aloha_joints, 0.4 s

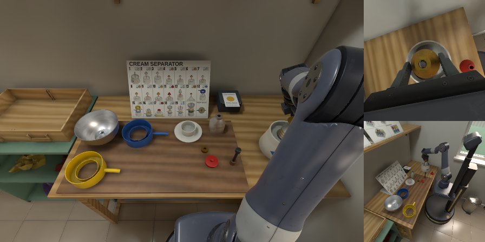R joints 25 27 85 -31 59 -101, 457 -297 198, 0 -49 -87, -100 0 0, 64. Torso joints 436. Base. Head 0 48. Camera 20 153 680, 67 0 -74, 0 -100 0
[0.441, 0.475, 1.486, -0.549, 1.021, -1.756, 0.58, 0.436, 0.000, 0.000, 0.000, 0.003, 0.837]

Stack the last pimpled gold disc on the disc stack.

[0.440, 0.519, 1.533, -0.582, 0.944, -1.697, 0.53, 0.436, 0.000, 0.000, 0.000, 0.004, 0.837]
